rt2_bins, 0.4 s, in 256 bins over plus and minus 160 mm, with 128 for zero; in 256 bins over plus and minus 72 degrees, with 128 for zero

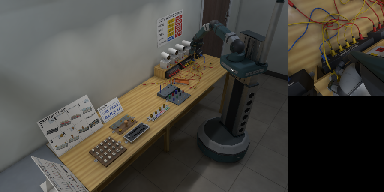R 31 -712 136, -44 -70 -57, 59 25 -77, 2, tips 19 34 107, 18 57 109, 7 45 63. Base. Camera 1322 1299 1243, -25 -77 -59, -94 35 -6

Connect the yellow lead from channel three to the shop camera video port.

0 126 133 128 128 128 127 254 127 127 129 127 129 129 128 127 130 128 128 128
